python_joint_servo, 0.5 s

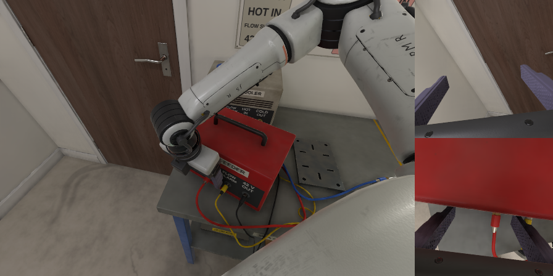R joints 109 26 -123 116 -93 75 150, 404 -165 912, 13 -26 -96, -89 -45 0, 99. L joints 79 70 -11 137 -108 91 28, 421 297 1395, 98 -13 -15, -17 -94 -31, 128. Torso joints 393. Base. Head -29 46. Camera 138 -33 1364, 61 -34 -72, -48 -87 0
right.servo_j([1.908, 0.450, -2.151, 2.028, -1.627, 1.312, 2.624])
right.gripper.move(0.099)
left.servo_j([1.381, 1.217, -0.185, 2.387, -1.885, 1.585, 0.484])
left.gripper.move(0.128)
torso.move(0.393)
base.move(0.000, 0.000, 0.000)
head.move(-0.506, 0.803)

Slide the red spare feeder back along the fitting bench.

right.servo_j([1.921, 0.428, -2.162, 2.035, -1.618, 1.298, 2.637])
left.servo_j([1.379, 1.221, -0.180, 2.385, -1.880, 1.584, 0.481])
base.move(0.000, -0.001, -0.001)
